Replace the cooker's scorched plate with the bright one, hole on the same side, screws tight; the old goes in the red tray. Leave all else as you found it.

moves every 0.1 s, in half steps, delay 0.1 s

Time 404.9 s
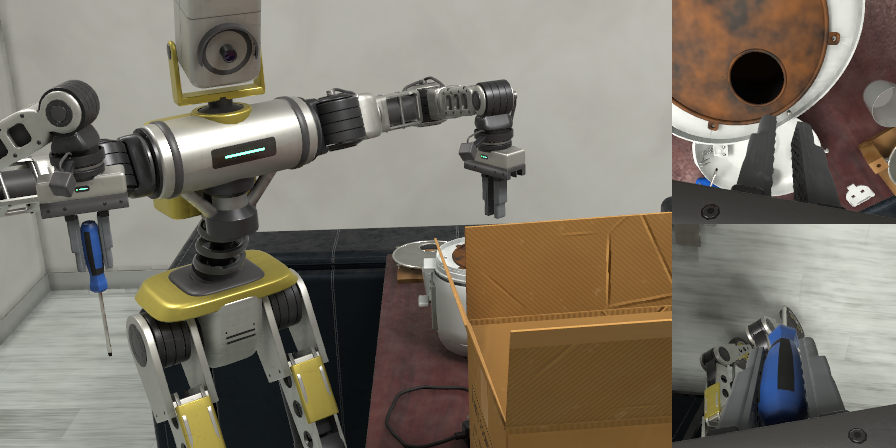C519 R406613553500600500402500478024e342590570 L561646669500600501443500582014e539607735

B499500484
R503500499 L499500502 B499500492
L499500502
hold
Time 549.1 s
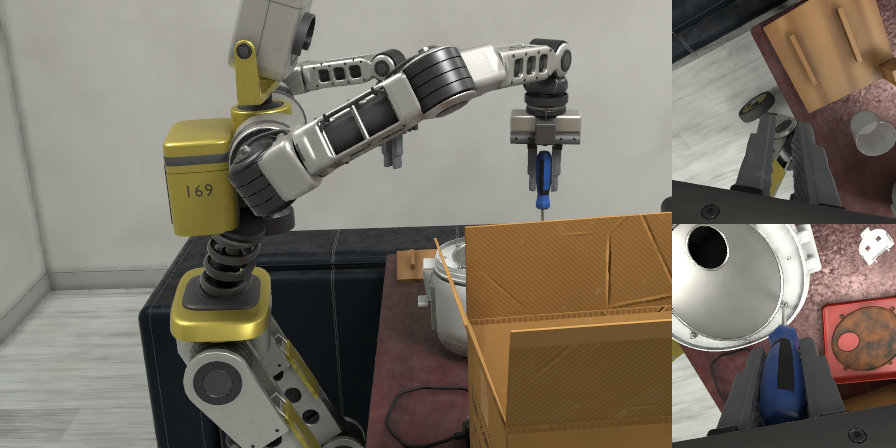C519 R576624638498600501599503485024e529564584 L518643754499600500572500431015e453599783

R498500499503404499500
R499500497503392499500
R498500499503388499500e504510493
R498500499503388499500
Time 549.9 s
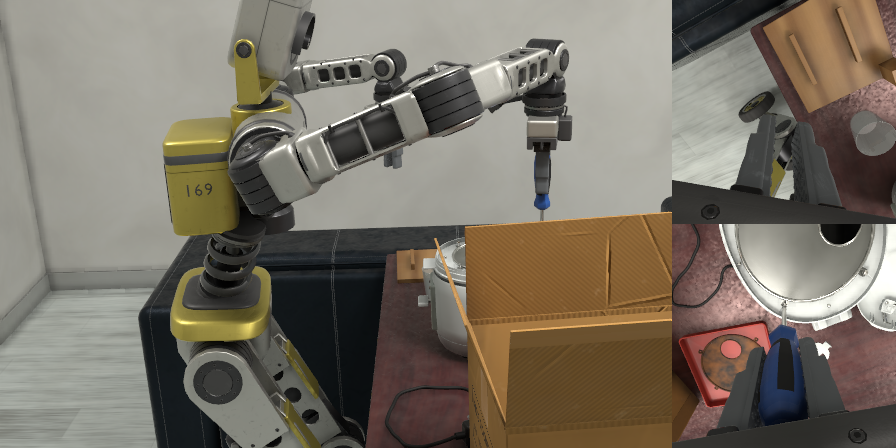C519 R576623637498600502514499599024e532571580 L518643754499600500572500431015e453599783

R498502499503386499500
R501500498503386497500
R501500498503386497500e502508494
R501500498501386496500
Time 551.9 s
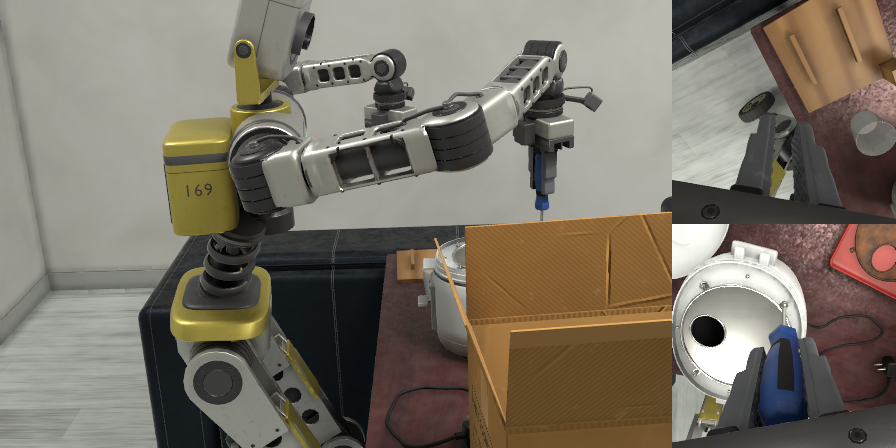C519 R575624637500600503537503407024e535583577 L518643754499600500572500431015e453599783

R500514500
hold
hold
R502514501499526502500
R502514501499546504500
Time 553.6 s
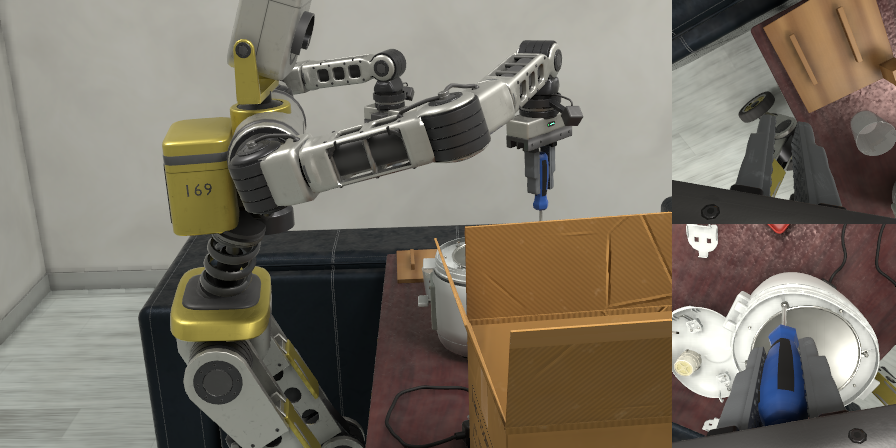C519 R575624637503600501412503453024e534579577 L518643754499600500572500431015e453599783

R499514502499614502500
R499514502499614502500
R501514503500612500500
R501514503500612500500
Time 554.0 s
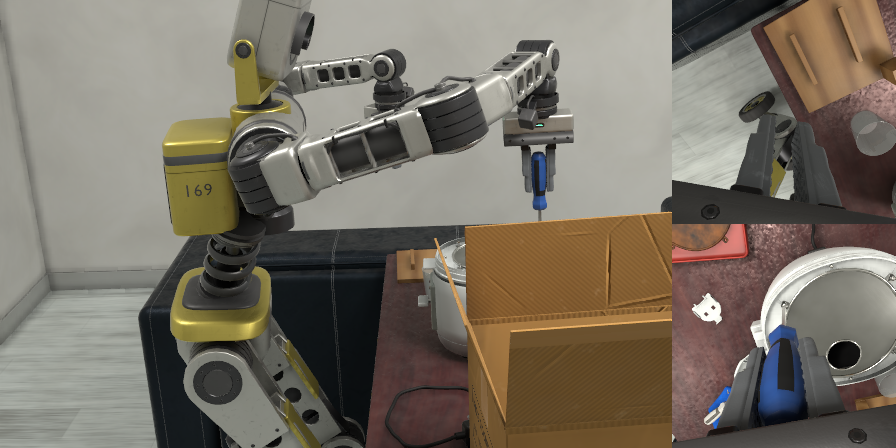C519 R574624638503600500403503522024e533576578 L518643754499600500572500431015e453599783

R502514501500612500500
R504514501500612500500
R504514501499614502500e499490510
R504514501499614502500e497486510
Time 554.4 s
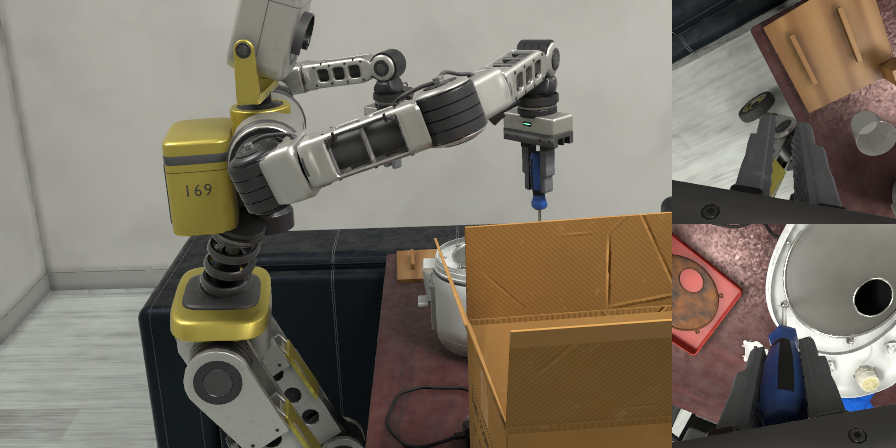C519 R574624638501600498448502586024e533574580 L518643754499600500572500431015e453599783

R504514501498612499500
R504514499498612499500
R504514499500612500500
R505514497500612500500
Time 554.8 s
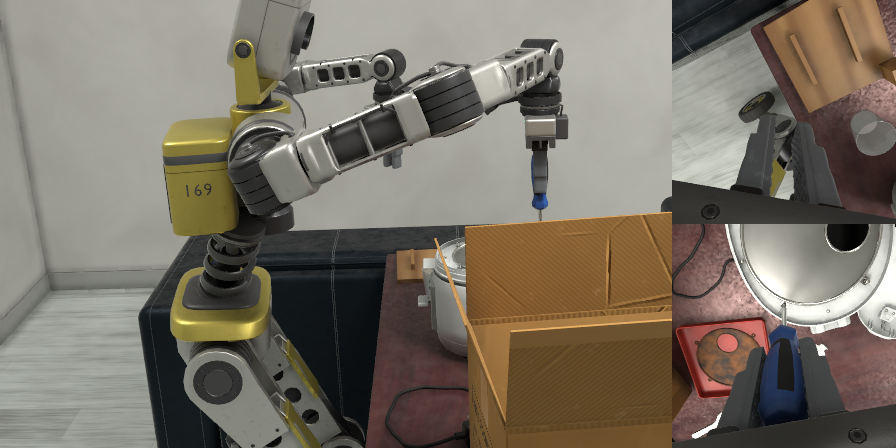C519 R575624639500600498526502596024e532571582 L518643754499600500572500431015e453599783

R505514497499612502500
R503514497497614501500
R503514497497614501500e492484504
R501514496498610499500
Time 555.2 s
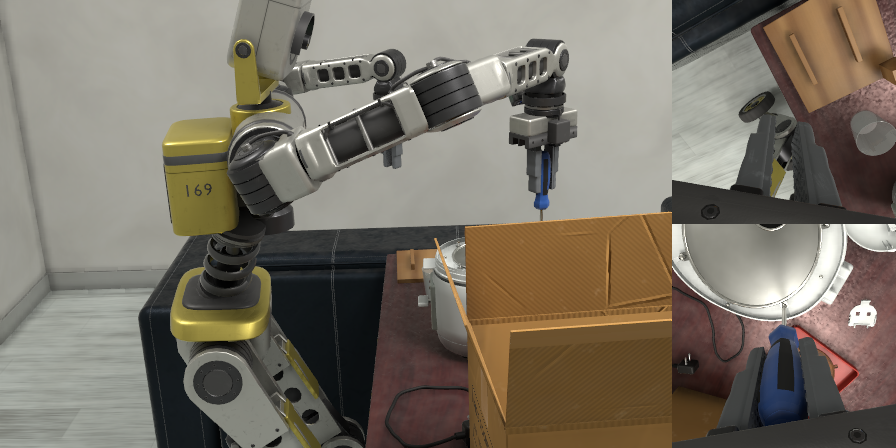C519 R576624639498600500588502547024e531569583 L518643754499600500572500431015e453599783

R501514496497598501500
R501514496499580502500
R501514496499550502500
hold
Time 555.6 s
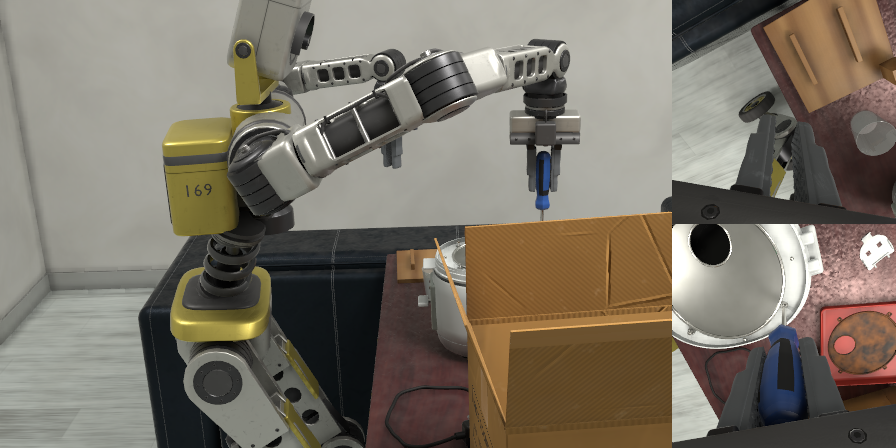C519 R576624638498600501598502480024e530566583 L518643754499600500572500431015e453599783

hold
hold
R501506498499492502500
R501500498500476500500
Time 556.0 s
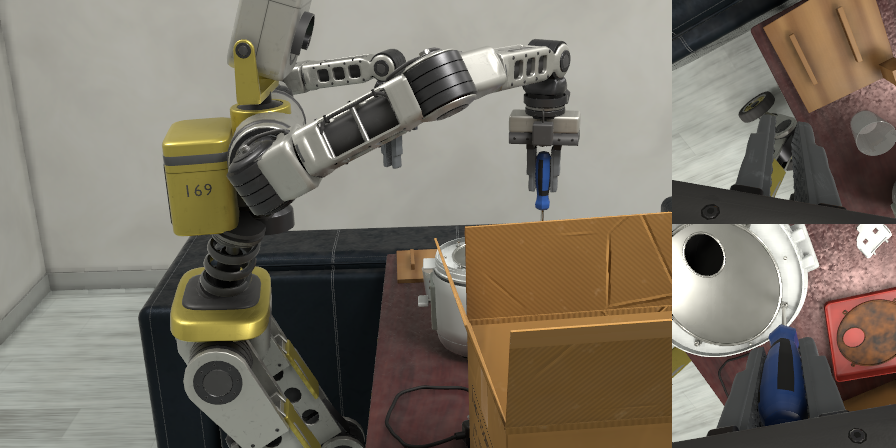C519 R576624638498600501596502473024e530565583 L518643754499600500572500431015e453599783

R498498499500450500500
R498498499501424498500
R498500499503404499500
R498500499503394499500
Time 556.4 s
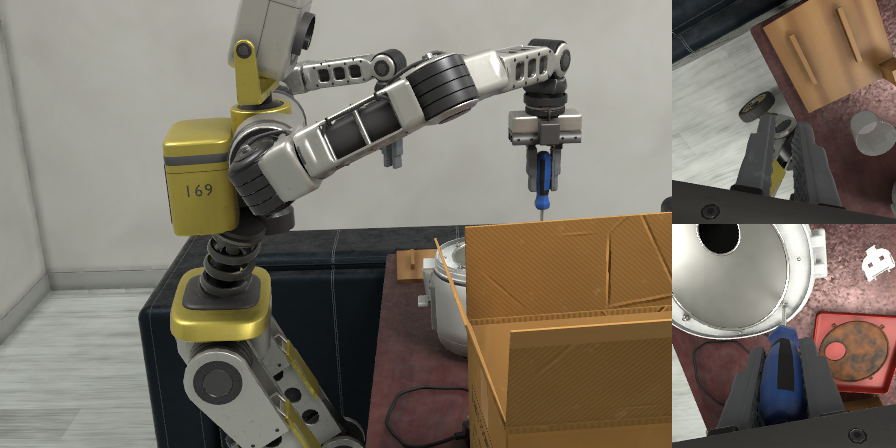C519 R576624638498600501600502508024e530567582 L518643754499600500572500431015e453599783

R499500497503388499500
R499500497503386499500
R499500497503386499500
R500500500503388497500e502510492
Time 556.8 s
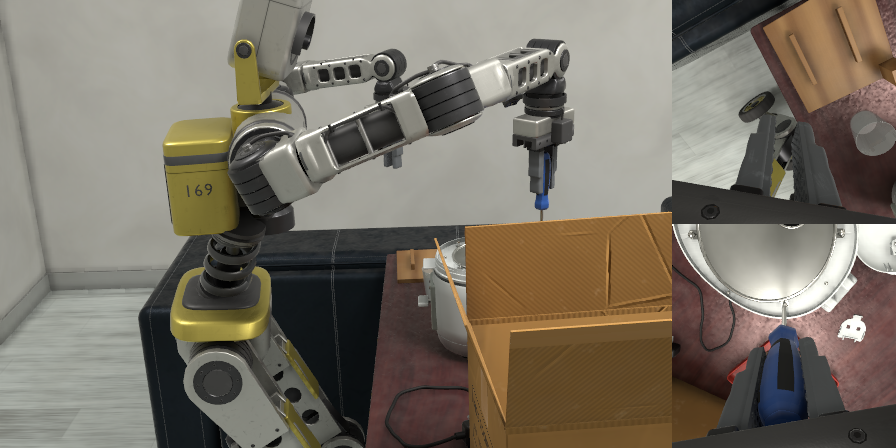C519 R575624638498600501562501578024e532571581 L518643754499600500572500431015e453599783

R501500498503388497500
R499500497503386497500
R499500497503386499500
R501500498503386499500
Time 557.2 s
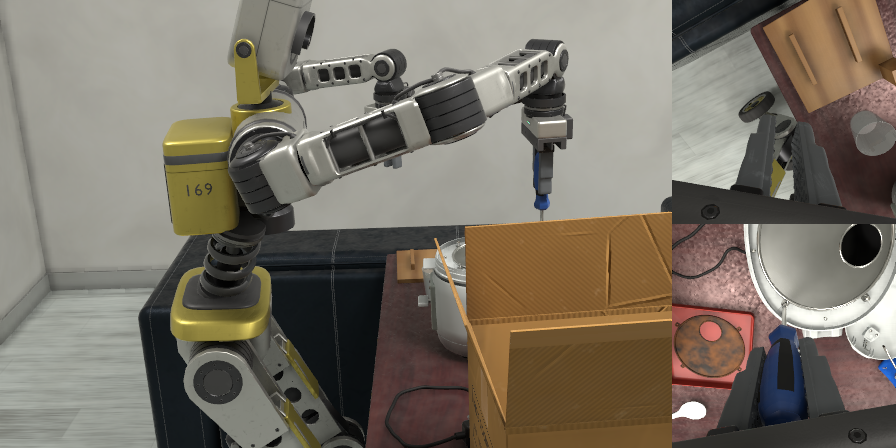C519 R575624637499600502483498599024e532574579 L518643754499600500572500431015e453599783

R501500498503386497500
R501502498503386497500
R500500500501388496500e501506498
R500500500501388496500
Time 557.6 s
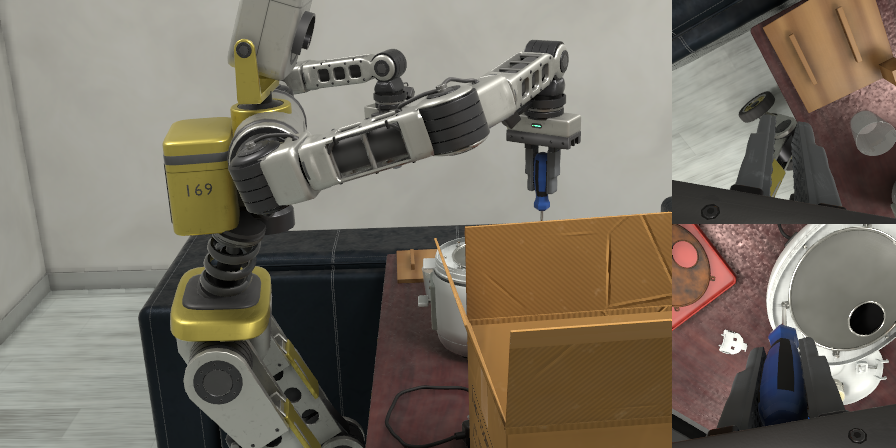C519 R575624637499600503415498552024e533577578 L518643754499600500572500431015e453599783

R500498500501386496500
R501500498501386496500
R501500498501386496500
R500500500501386496500
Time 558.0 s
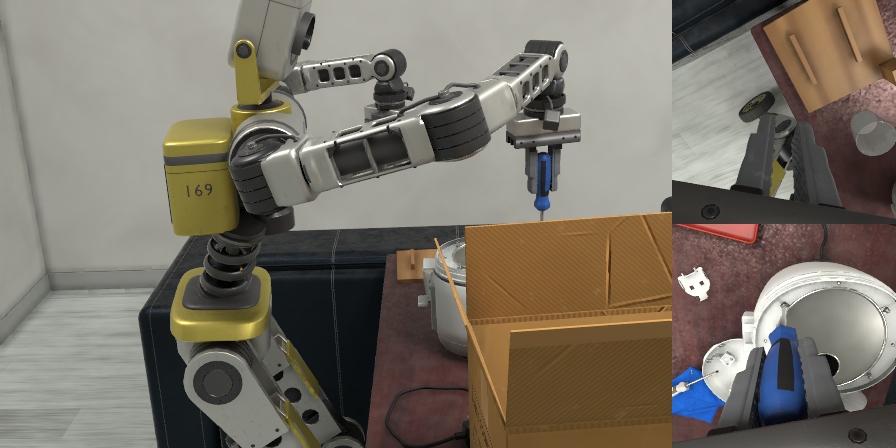C519 R575624637500600503404500471024e534579577 L518643754499600500572500431015e453599783

R499500502501386496500
R500500500501388496500
R500500500501388496500e502504501
R502500501499388496500
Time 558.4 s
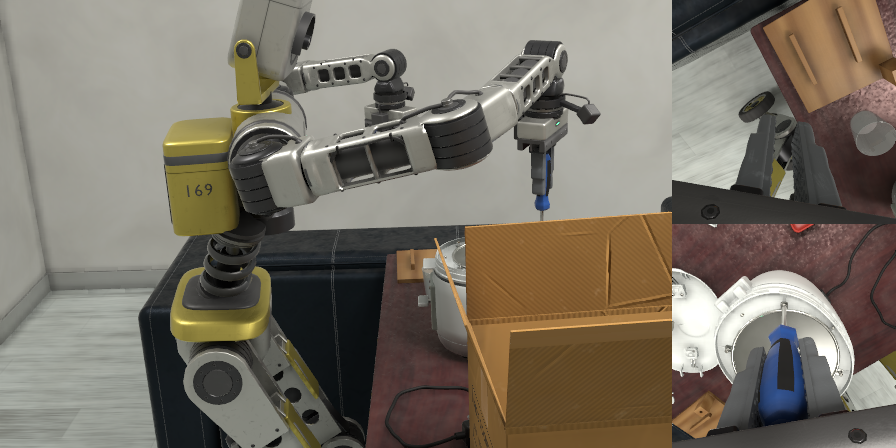C519 R575624637500600504458503409024e534582577 L518643754499600500572500431015e453599783

R499500502499400496500
R499502502501418498500
R500504500500452500500
R500506500500482500500
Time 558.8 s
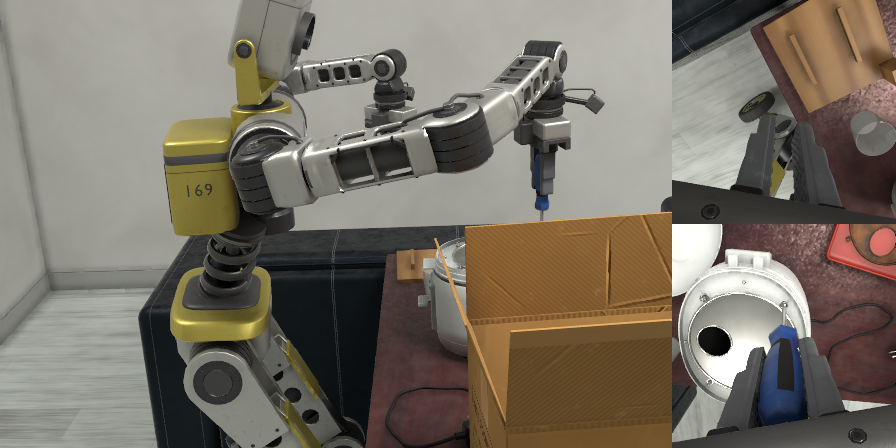C519 R576624637500600504533504406024e535583577 L518643754499600500572500431015e453599783

R500510500
R500512500
R500514500
hold
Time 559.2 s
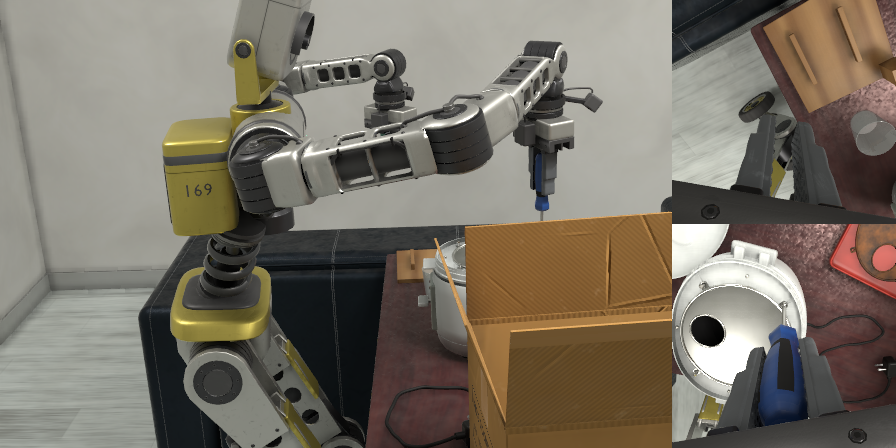C519 R575624637500600504537503407024e535583577 L518643754499600500572500431015e453599783

hold
R502514501499530502500
R502514501499554502500
R501514509491542501500
R499514516487520500500
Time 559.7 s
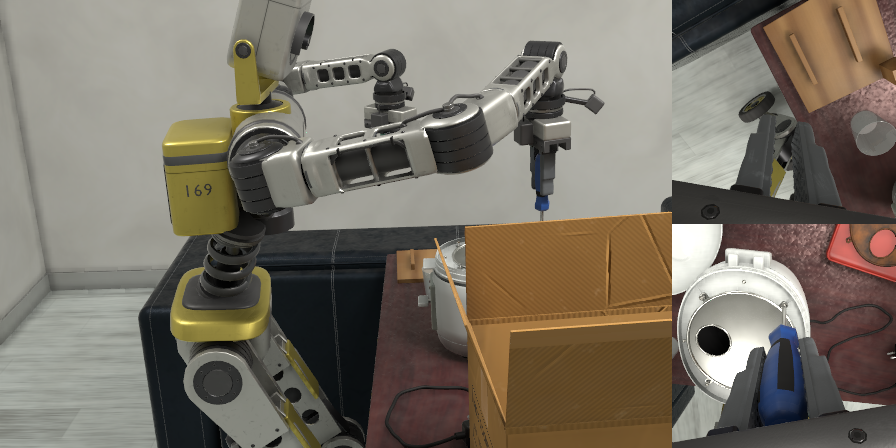C519 R575624637500600503515503401024e535583579 L518643754499600500572500431015e453599783

R500514513489516501500
R501514503497528501500
R501514490508548500500
R499514483513568498500
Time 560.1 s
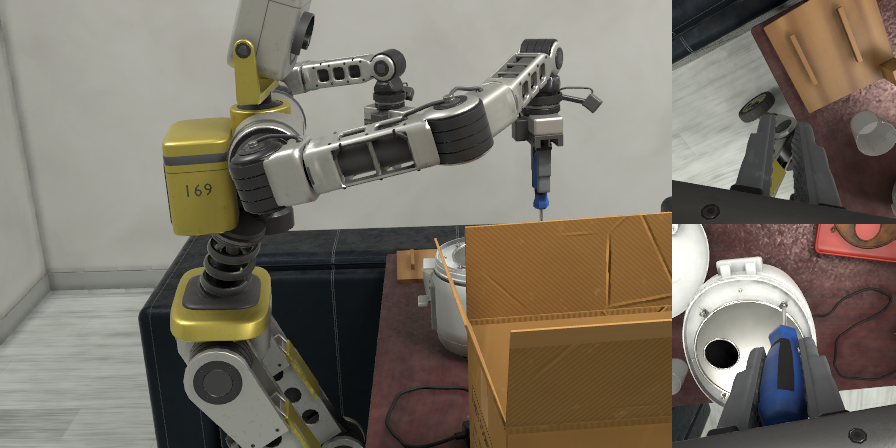C519 R575624639500600497502497400024e536582582 L518643754499600500572500431015e453599783

R497514489509590499500e491498470
R499514497502604501500
R499514502499610502500
R499514502499612502500
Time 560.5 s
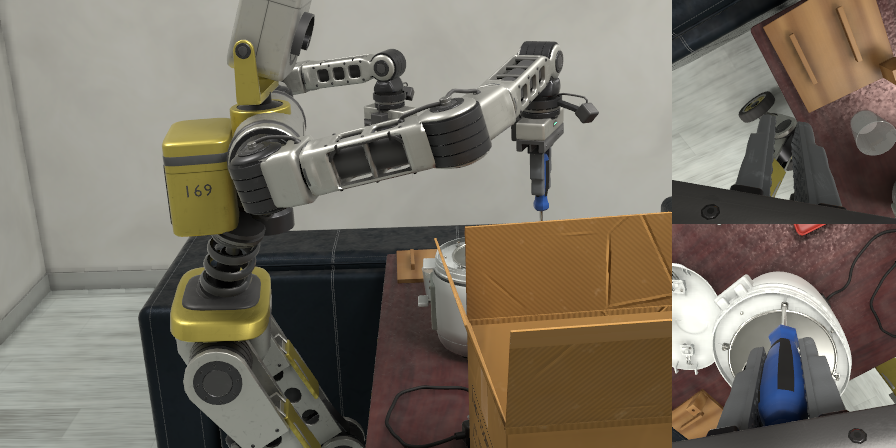C519 R575624637502600503445503416024e534581577 L518643754499600500572500431015e453599783

R499514502499614502500
R499514502500612500500
R499514502500612500500
R499514502500612500500e498486506
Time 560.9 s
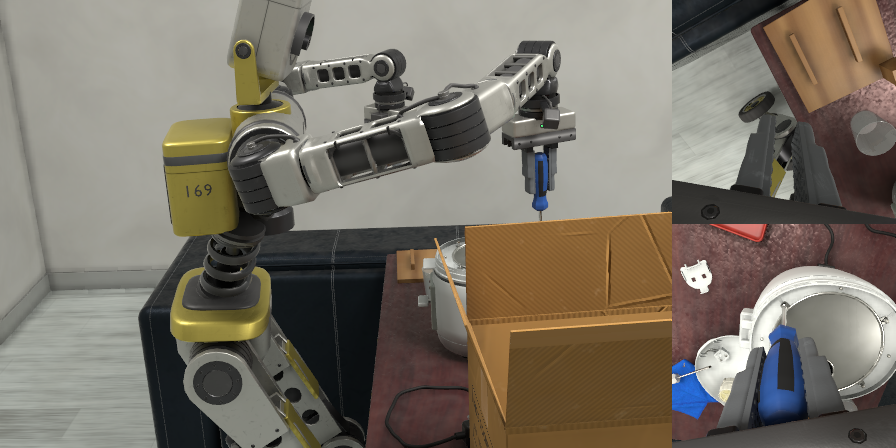C519 R574624638502600500402502482024e534579578 L518643754499600500572500431015e453599783

R501514503500612500500
R501514503500614500500
R503514503500614500500
R504514501500612500500
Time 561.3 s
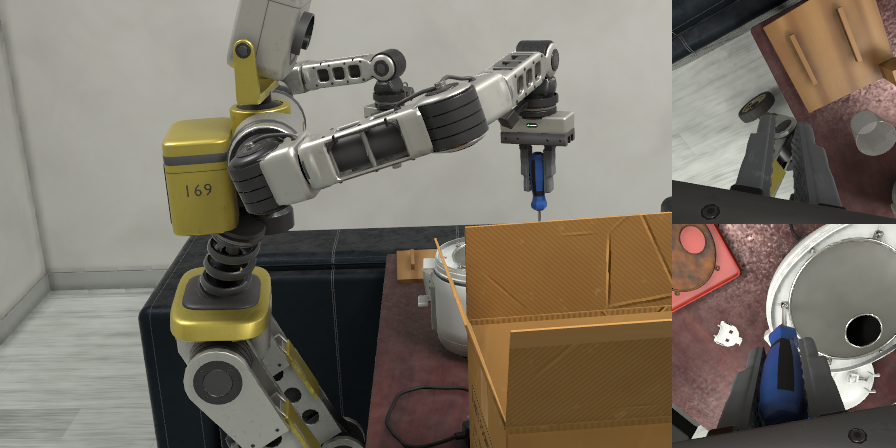C519 R574624638502600499419502559024e533576579 L518643754499600500572500431015e453599783

R504514501500612500500
R504514501500612500500
R504514501497612501500
R504514499497612501500
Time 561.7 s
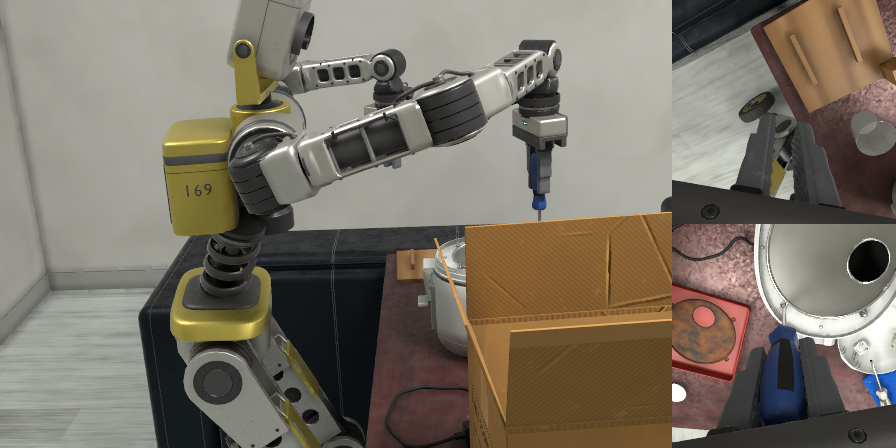C519 R575624639500600498496502600024e533574582 L518643754499600500572500431015e453599783

R505514497500614500500e496486505
R503514497500614500500
R503514497497612501500
R503514497497612501500
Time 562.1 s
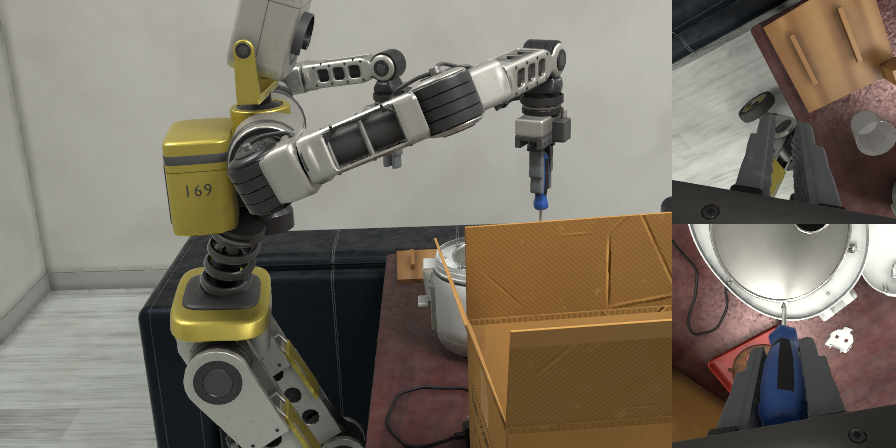C519 R575624639499600499562501578024e532571582 L518643754499600500572500431015e453599783

R503514497497612501500
R503514497499610502500
R501514496499600502500
R501514496499582502500
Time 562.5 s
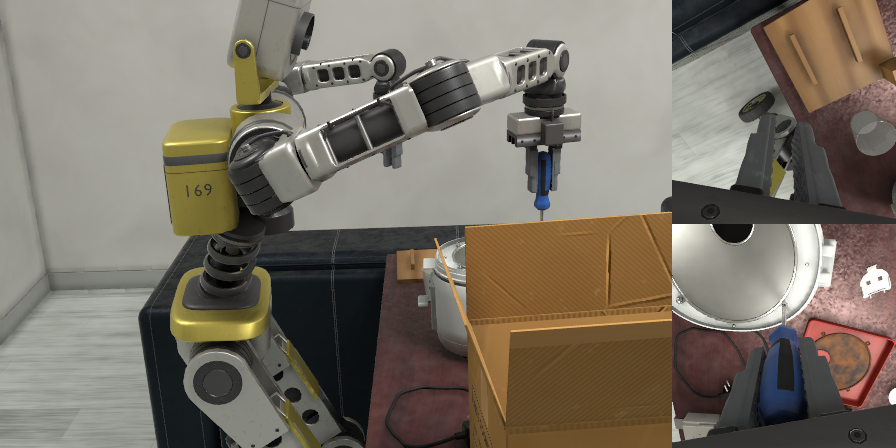C519 R576624638498600500599502510024e531569583 L518643754499600500572500431015e453599783

R501514498497548501500
R501514498497520501500
hold
hold
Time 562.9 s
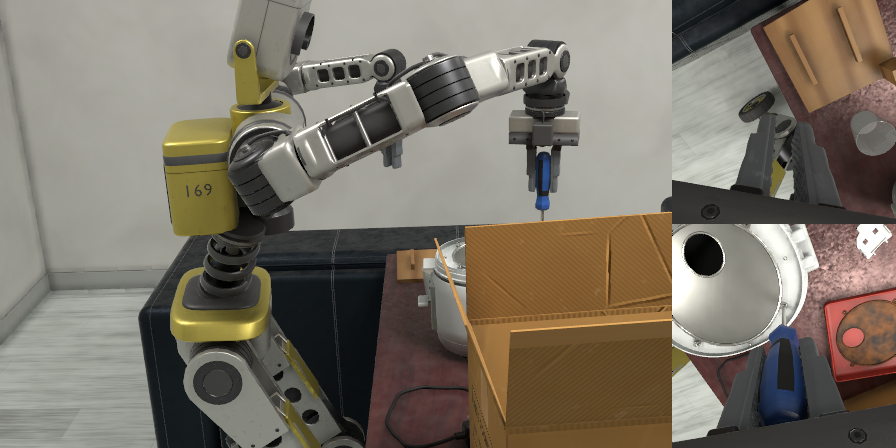C519 R576624638498600501596502473024e531567583 L518643754499600500572500431015e453599783

R501506498499490502500
R501500498499476502500
R499498497500450500500
R498498499503424499500
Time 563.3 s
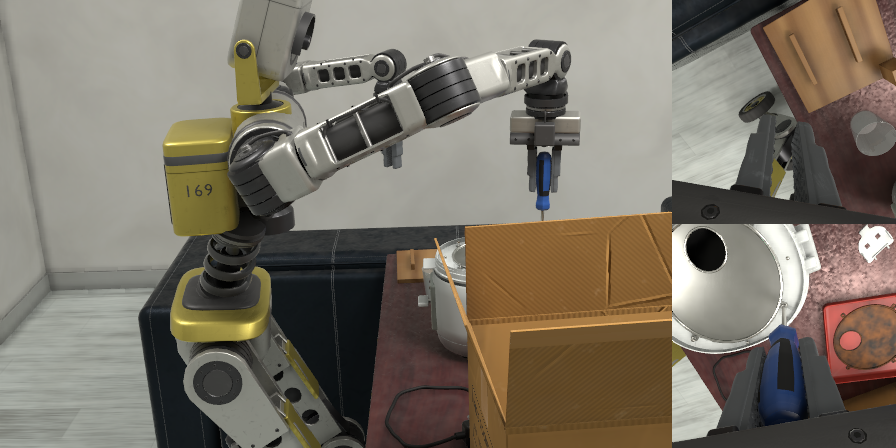C519 R576624638497600501598503481024e531568583 L518643754499600500572500431015e453599783

R498498499503404499500
R498500499503394499500
R498500499503388499500
R499500497503386499500e502510492
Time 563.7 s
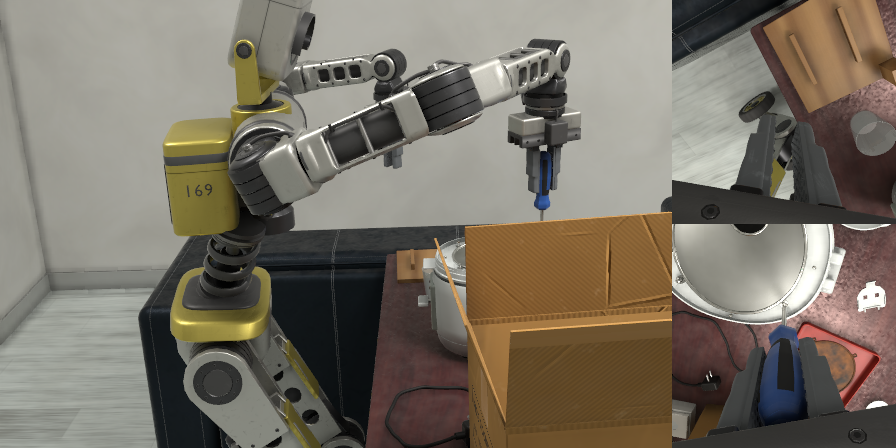C519 R576624638498600501589502546024e532571581 L518643754499600500572500431015e453599783

R499500497503386497500
R499500497505386497500
R501500498503386499500
R501502498503388499500
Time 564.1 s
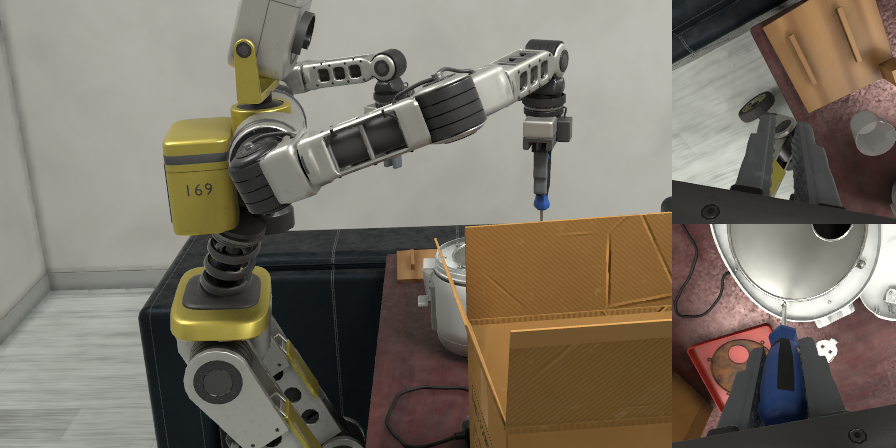C519 R575624637498600502524499597024e532574579 L518643754499600500572500431015e453599783

R501500498503388497500
R499500497503386497500
R501500498503386497500
R500500500501386496500e501506498
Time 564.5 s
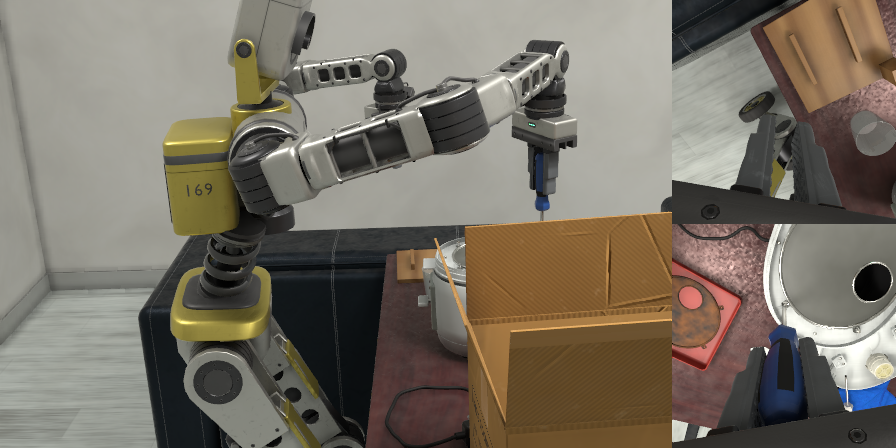C519 R575624637499600502444497583024e533577578 L518643754499600500572500431015e453599783

R501500498501386496500
R500500500503386497500
R500500500503388497500
R501500498501388496500
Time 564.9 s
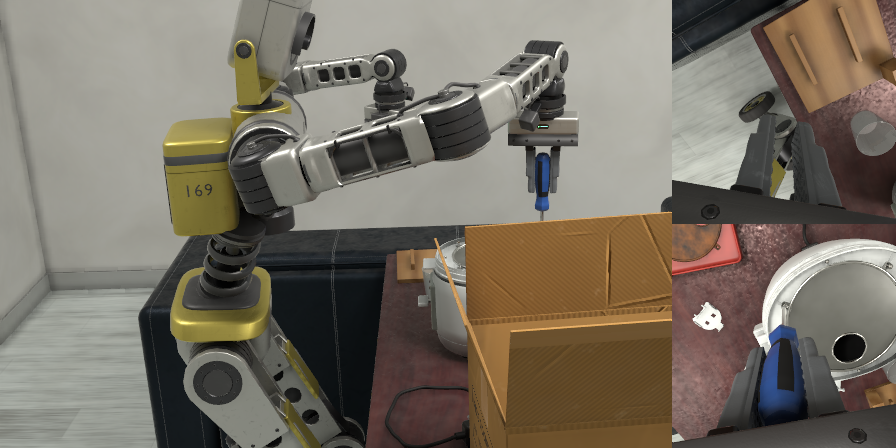C519 R575624637499600503401499513024e534579578 L518643754499600500572500431015e453599783

R501500498501386496500
R500500500501386496500
R502500501501386496500
R499500502501386496500e500500500
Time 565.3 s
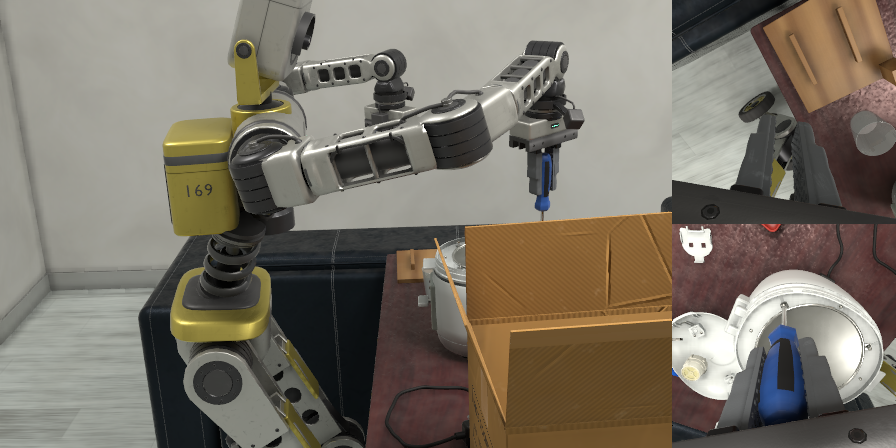C519 R576624637499600504424502435024e534582577 L518643754499600500572500431015e453599783

R499500502499386496500
R500498500499390496500
R499500502501400496500
R499502502501418498500
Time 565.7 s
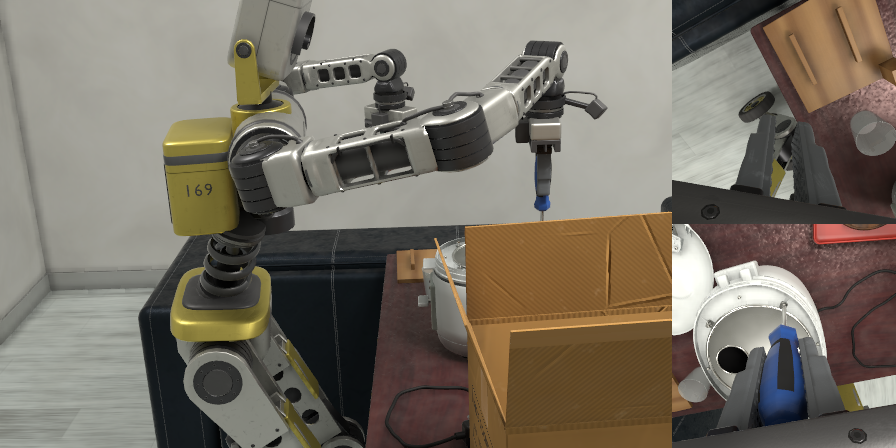C519 R576624637500600503498503400024e535583577 L518643754499600500572500431015e453599783

R500504500501452498500
R500504500501482498500
R500508500
R500512500
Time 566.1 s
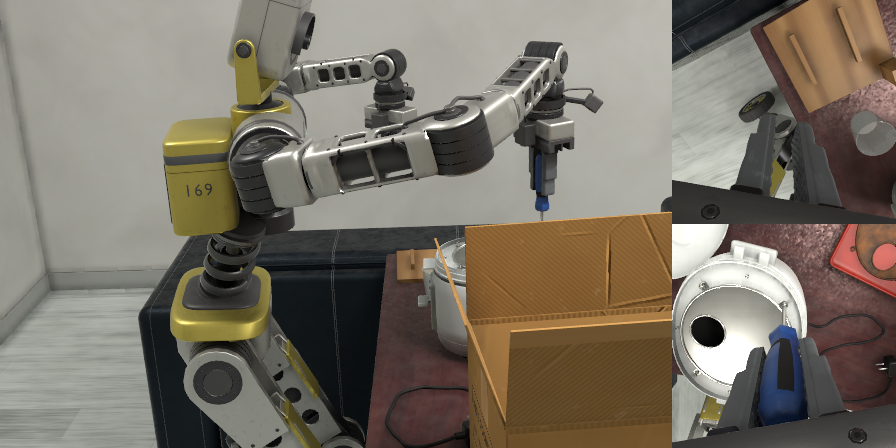C519 R575624637500600504537504407024e535584577 L518643754499600500572500431015e453599783

hold
hold
R502504501
R502498501
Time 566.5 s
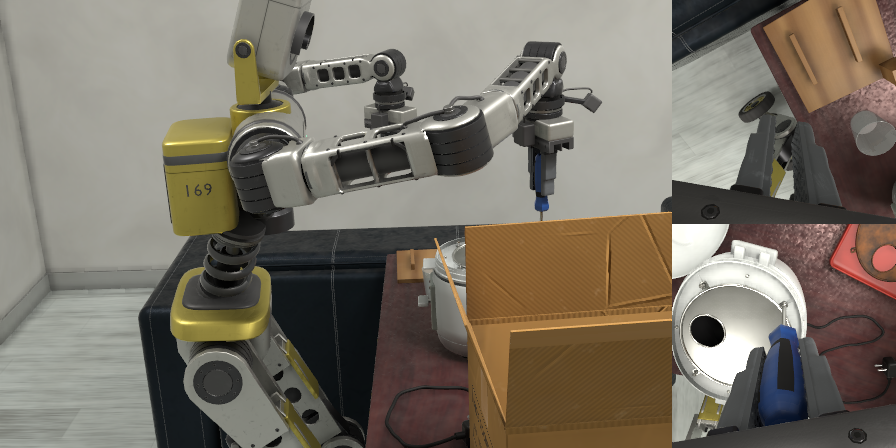C519 R575624637500600504537503407024e535584577 L518643754499600500572500431015e453599783

R502500501
R502504501
R500508500
R500512500
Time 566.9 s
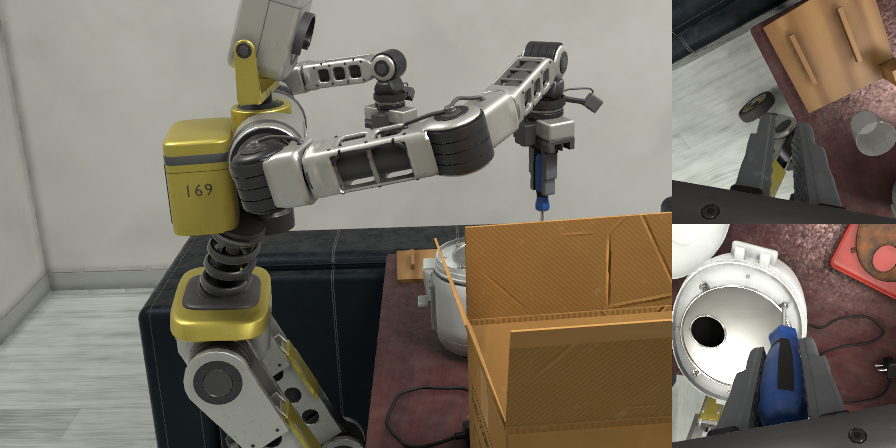C519 R576624637500600504537504407024e535584577 L518643754499600500572500431015e453599783

hold
hold
R502512501499520502500
R501512503499536504500
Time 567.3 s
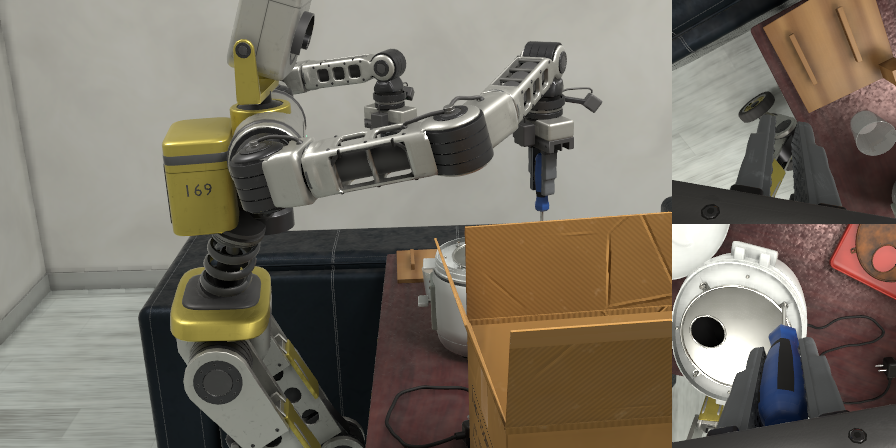C519 R575624637500600504537503407024e535584577 L518643754499600500572500431015e453599783

R501512509491528501500
R499512516487514500500
R500512513489524501500
R499512502498544499500
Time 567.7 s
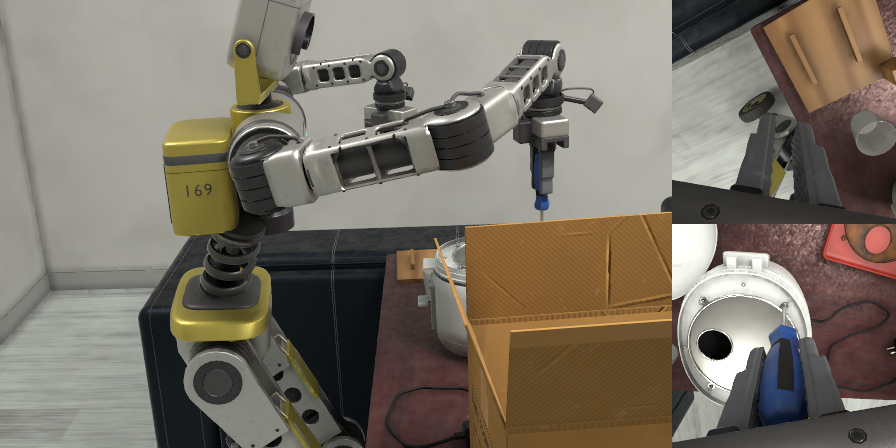C519 R576624639500600498519498402024e536583581 L518643754499600500572500431015e453599783

R499512489509560499500
R499512483513574498500
R499512489508594500500
R499512497501610503500
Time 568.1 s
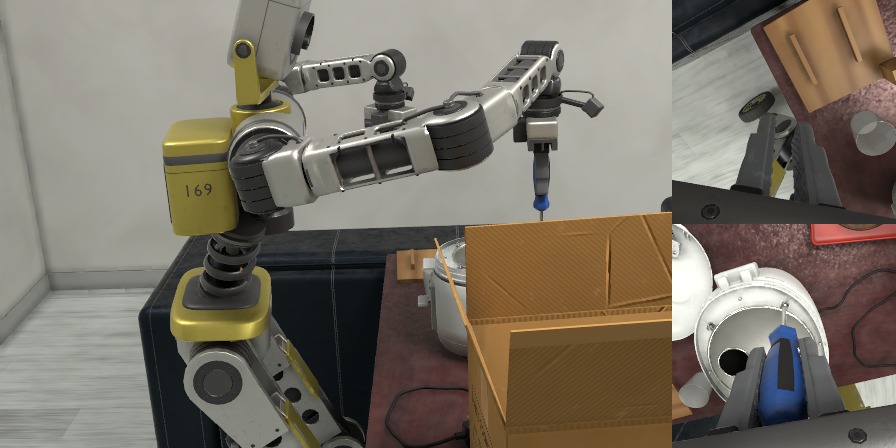C519 R575624637501600503470503405024e535583577 L518643754499600500572500431015e453599783

R497512501499616502500e496486499
R496512501499618502500e497486501
R497512501499620502500
R497512503499620502500
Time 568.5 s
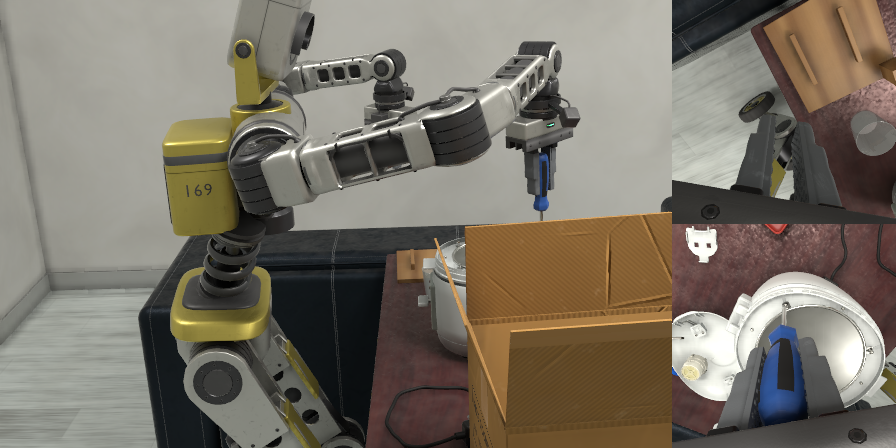C519 R575624637503600502413503450024e534580577 L518643754499600500572500431015e453599783

R497512503499620502500
R499512504499620502500
R499514504501620503500
R501514504502616501500
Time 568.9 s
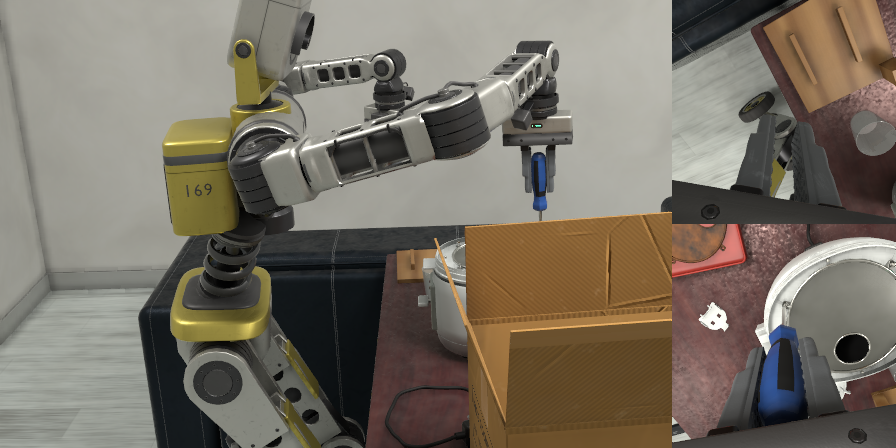C519 R575624638503600499406503535024e534578579 L518643754499600500572500431015e453599783

R501514503502602501500
R501514503501582503500e498492506
R501514503499548502500
hold
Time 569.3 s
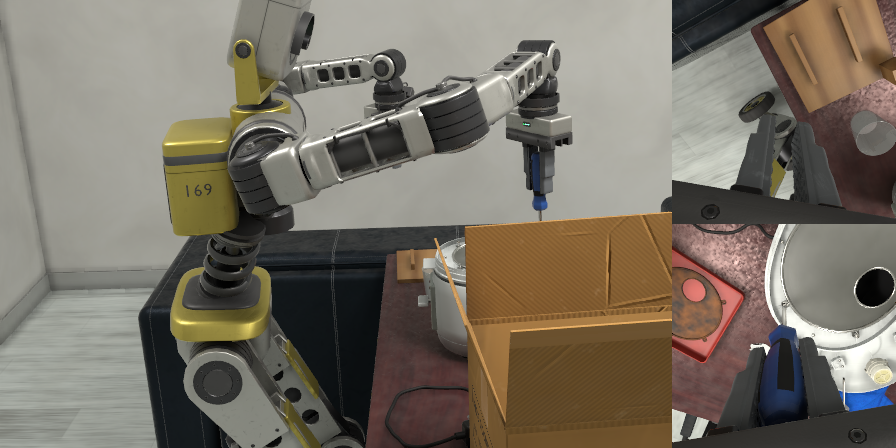C519 R575624638501600498454502589024e534576580 L518643754499600500572500431015e453599783

hold
hold
R502514501502532501500
R502514501502566501500
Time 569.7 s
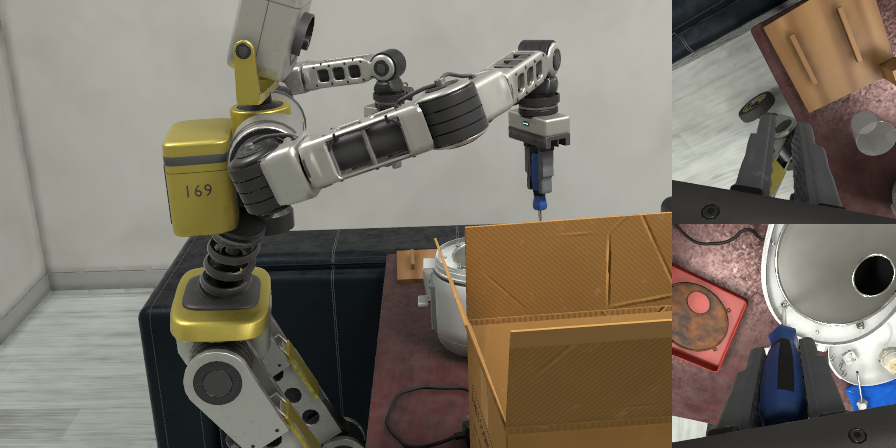C519 R575624639501600497461503592024e533575581 L518643754499600500572500431015e453599783

R504514501500590500500
R504514501500606500500
R504514501500614500500
R504514499500616500500
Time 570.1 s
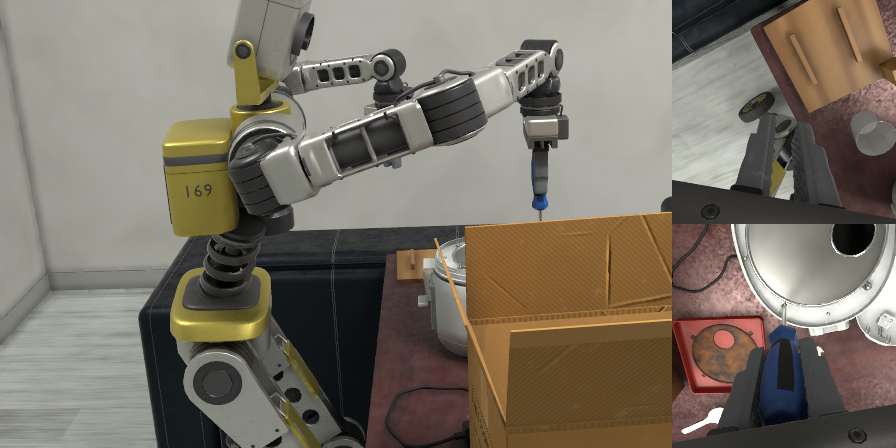C519 R575624639499600497520503598024e533574582 L518643754499600500572500431015e453599783

R504514499500616500500
R505514497500616500500
R505514497500618500500e496486501
R503514497500614500500
